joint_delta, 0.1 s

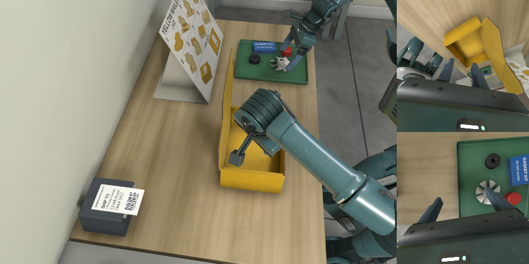R joints 125 81 -122 132 -101 71 41, 403 -306 99, 40 5 -91, 20 -98 4, 102. L joints 109 55 -89 85 -55 95 86, 473 240 242, -6 -47 -88, 77 -59 26, 40. Torso joints 291. Base. Camera 504 871 909, 12 -69 -72, -99 -17 0

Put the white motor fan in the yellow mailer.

R501643520476525529314500 L473486510392585496564500 B500500500
